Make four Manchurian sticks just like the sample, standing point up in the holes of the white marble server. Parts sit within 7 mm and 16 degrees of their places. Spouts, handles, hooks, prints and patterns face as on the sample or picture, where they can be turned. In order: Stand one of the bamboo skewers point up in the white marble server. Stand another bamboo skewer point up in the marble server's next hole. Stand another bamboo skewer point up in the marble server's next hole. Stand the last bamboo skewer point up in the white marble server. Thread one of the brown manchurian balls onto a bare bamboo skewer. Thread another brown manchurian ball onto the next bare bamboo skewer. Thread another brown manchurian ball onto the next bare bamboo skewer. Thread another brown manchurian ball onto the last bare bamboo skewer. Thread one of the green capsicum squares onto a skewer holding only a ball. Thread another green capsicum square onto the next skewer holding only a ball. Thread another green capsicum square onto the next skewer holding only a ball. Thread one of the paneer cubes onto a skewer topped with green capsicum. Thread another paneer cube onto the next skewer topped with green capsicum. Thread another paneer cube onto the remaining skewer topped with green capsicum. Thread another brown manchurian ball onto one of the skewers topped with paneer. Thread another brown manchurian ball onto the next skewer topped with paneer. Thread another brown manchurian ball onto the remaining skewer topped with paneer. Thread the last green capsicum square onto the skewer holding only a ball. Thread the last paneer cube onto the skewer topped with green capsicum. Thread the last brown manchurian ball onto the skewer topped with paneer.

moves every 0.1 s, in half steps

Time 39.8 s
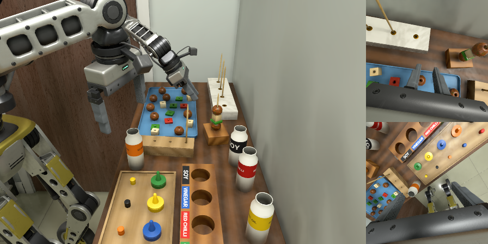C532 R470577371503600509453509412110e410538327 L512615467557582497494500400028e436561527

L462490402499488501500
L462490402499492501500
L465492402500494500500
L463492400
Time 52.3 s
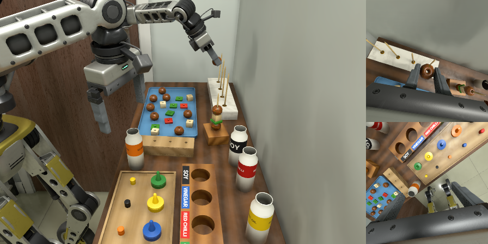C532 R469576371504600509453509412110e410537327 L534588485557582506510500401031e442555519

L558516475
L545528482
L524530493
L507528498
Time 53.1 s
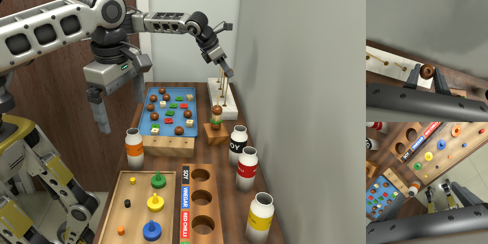C532 R469576371504600509453509412110e410537327 L543598480558581506510500401031e448559510

L496550501
L494554500
L494556500
L497556500
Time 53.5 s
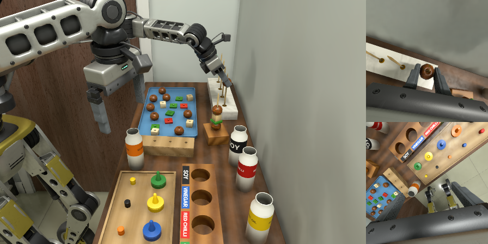C532 R469576371504600509453509412110e410537327 L542608480558581506510500401031e447563511

L499558501
L499558501
L499558501e501516496
L500558500e501516493
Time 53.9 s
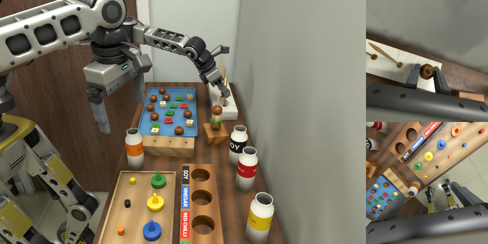C532 R469576371504600509453509412110e410537327 L542619480558581506510500401031e447567511

L500556500e503518491
L499554501
L499538501
hold
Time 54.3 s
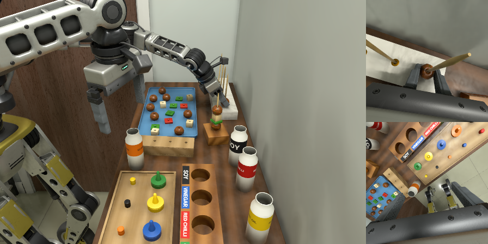C532 R469577371504600509453509412110e410537327 L542628480558582506510500401031e448570510

hold
hold
L499506501500500503514
L500504500
L500500500
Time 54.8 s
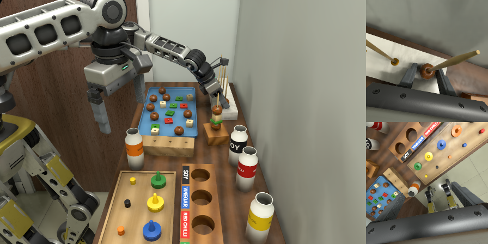C532 R470577371503600509453509412110e410537327 L542628480557582506510500401045e448570509

L497494500
L482492499
L462492499
L438492507500496500500
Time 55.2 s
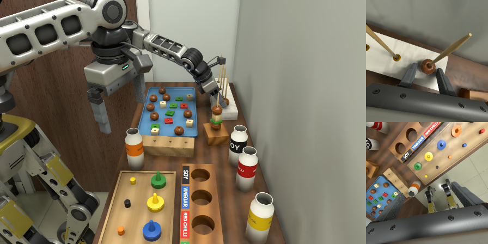C532 R470577371503600509453509412110e410537327 L538627480557582506510500401045e446569513

L423494520500494500500
L416498532500494500500
L414500542500494500500
L414500548500494500500
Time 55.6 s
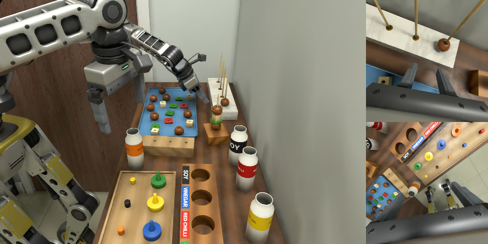C532 R470577371503600509453509412110e410537327 L520626486557582509515500401045e435568528

L413500549499494501500
L412502548499492501500
L413502547501492501500
L414500548501494501500
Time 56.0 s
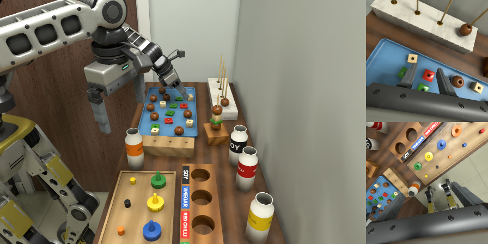C532 R470577371503600509453509412110e410537327 L501626497557582511520500402045e420566540

L417500548499494501500
L427500541499494501500
L444500529
L469502517501498501500
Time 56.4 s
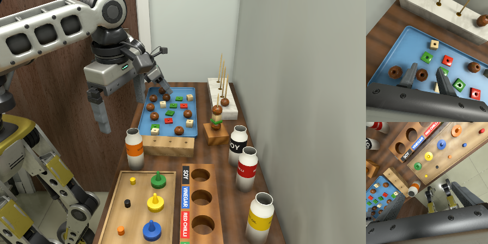C532 R470577371503600509453509412110e410537327 L486626505556582513523499403045e405564548

hold
hold
hold
L501518499
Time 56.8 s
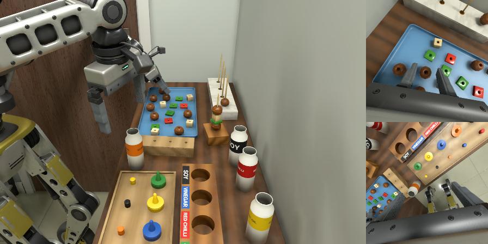C532 R470577371503600509453509412110e410537327 L484626506556582514524500403045e404563548

L500534497
L499538499
L500532500
L500526500
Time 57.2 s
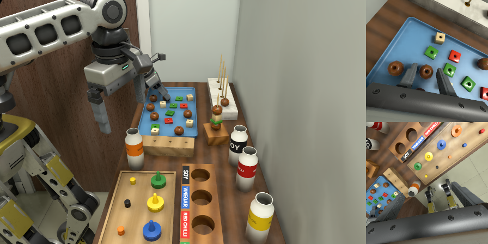C532 R470577371504600509453509412110e410537327 L484633506555582514524500403045e406564547

L500518500
L500510500
hold
hold
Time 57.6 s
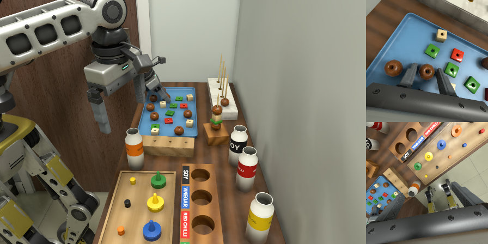C532 R470577371504600509453509412110e410537327 L485636506556582514524500403045e407565547

hold
L500500500500500500484
hold
hold
hold
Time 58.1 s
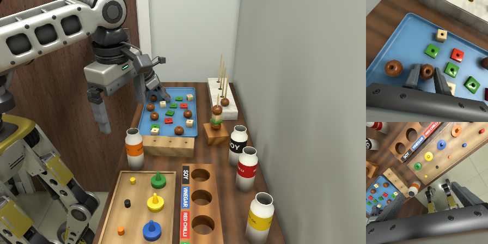C532 R470577371504600509453509412110e410537327 L485636506556582514524500403031e407565547

L500486500
L500462500500500500496
L510438498
L527420495500502500500
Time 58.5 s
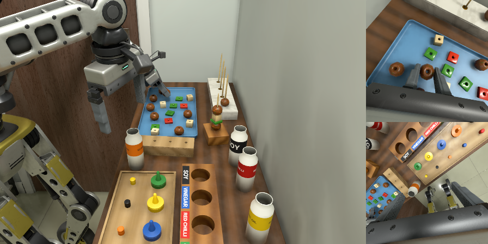C532 R470576371504600509453509412110e410537327 L485628506556582514524500403031e405564547

L549418492500504500500
L566424489500504500500
Re501500501 L578432486500504500500e556494477
L582438485e562490471
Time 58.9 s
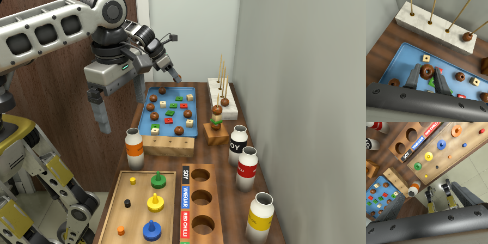C532 R470577371503600509453509412110e410537327 L498612504555582512521500402031e413563544

L585438485501504499500e563490464
L585442485e560488461
L586442486499504499500
L586442483499504499500
